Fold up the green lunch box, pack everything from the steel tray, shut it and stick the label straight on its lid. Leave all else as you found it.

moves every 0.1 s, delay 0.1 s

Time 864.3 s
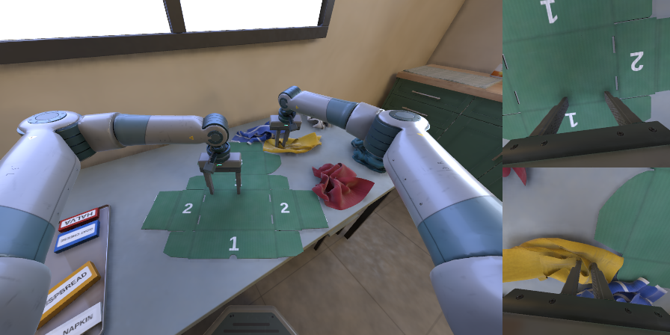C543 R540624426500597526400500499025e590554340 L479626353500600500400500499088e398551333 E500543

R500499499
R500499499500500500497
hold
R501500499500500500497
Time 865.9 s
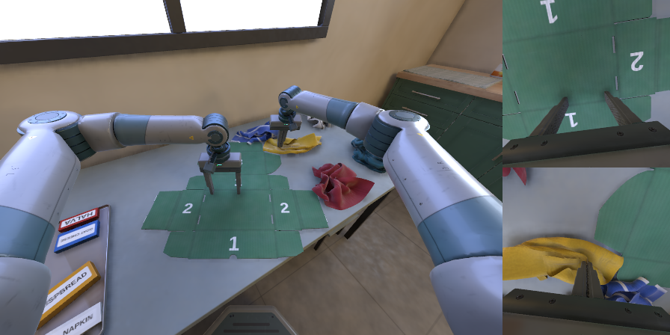C543 R540624426500597526400500499002e590554340 L479626353500600500400500499088e398551333 E500543

R509491500501500500507
R520490502
R529493502
R535498503
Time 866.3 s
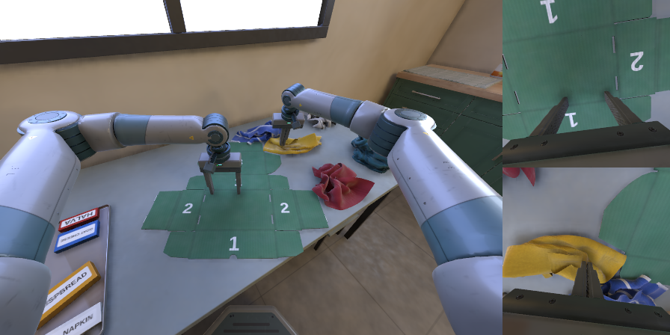C543 R544621427500596526400500499002e593553339 L480626353500600500400500499088e398551333 E500543

R534502503
R528505503
R520507502
R512505501
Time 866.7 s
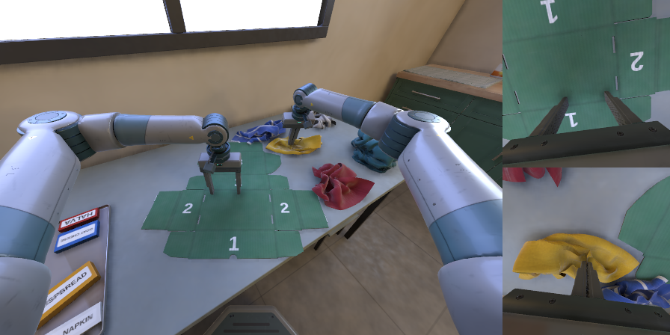C543 R553622428499596526400500499002e599553337 L479626353500600500400500499089e398551333 E500543

R506503500500500500524
hold
hold
hold
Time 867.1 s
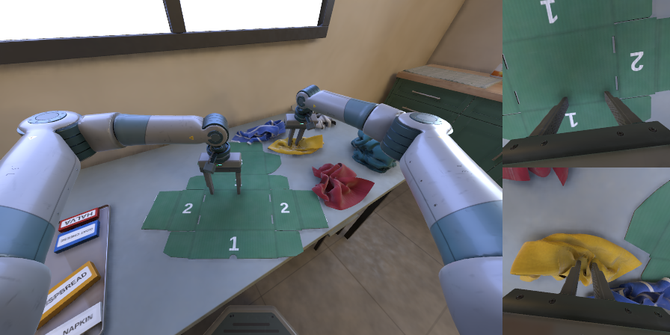C543 R556623428499597526400500499026e600554337 L479626353500600500400500499089e398551333 E500543

R500495499
R498473494
R492450490500500500508
R473443491503500500500
R451454496505500500509
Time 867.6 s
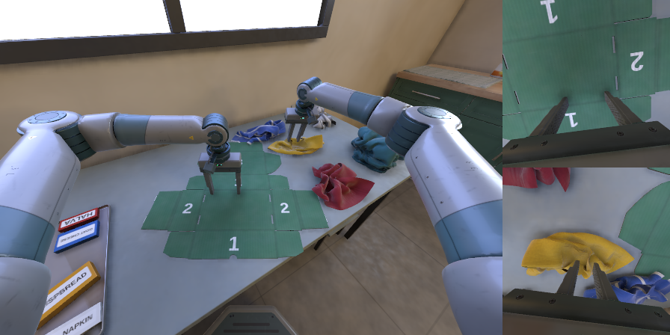C543 R555613426499596527400500499034e601551336 L479626353500600500400500499089e398551333 E500543

R431472503508500500500
R422484508509500500509 L500506499
R419491510510500500500
R419493511510500500509
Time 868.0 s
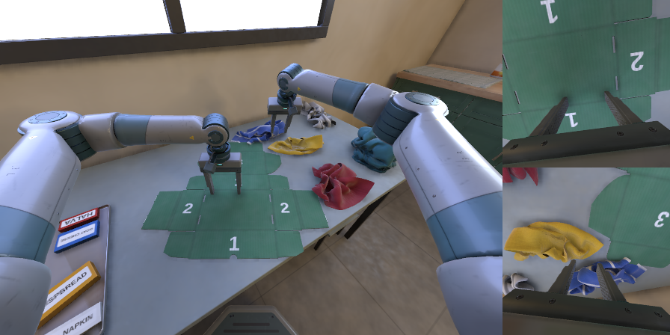C543 R533604428500594535400500499051e591544339 L480626353500600500400500499089e398551333 E500543

R419494511510500500500
R423494510510500500500
R445496507
hold
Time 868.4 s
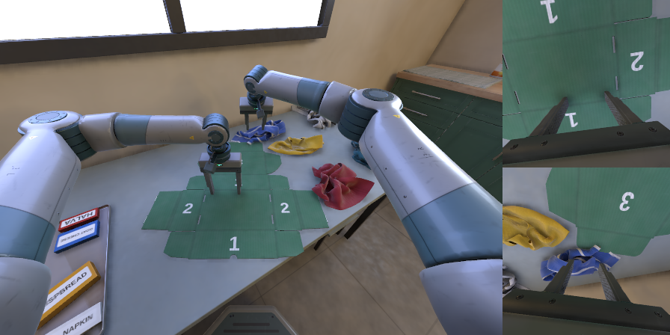C543 R506602431500589545400500500060e571543343 L480626353500600500400500499089e398551333 E500543

R493499501
hold
hold
R498514505500499500503
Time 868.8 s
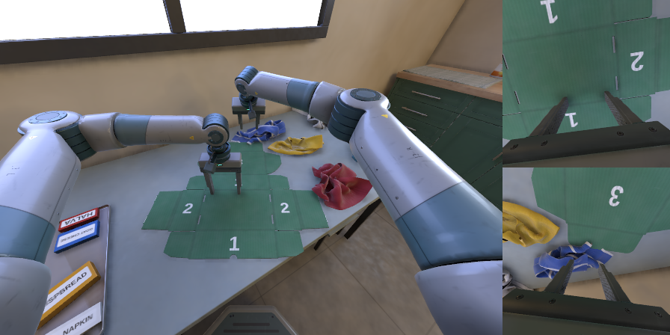C543 R501602432500588547400500500060e564543343 L480626353500600500400500499089e398551333 E500543

R496528512500499500504
R495541517
R496543518
R498540516
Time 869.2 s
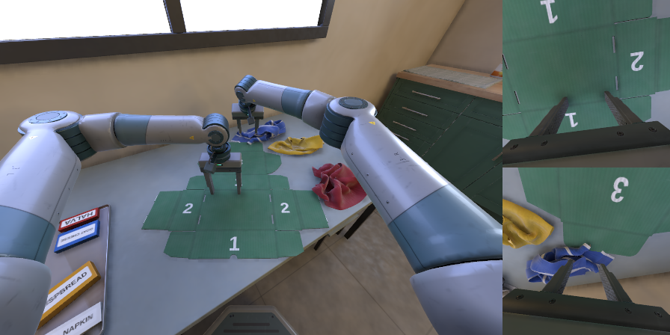C543 R500611436500589546400500499064e560548343 L480626353500600500400500499089e398551333 E500543

R499535514
R500527511
R500520508
R501511504
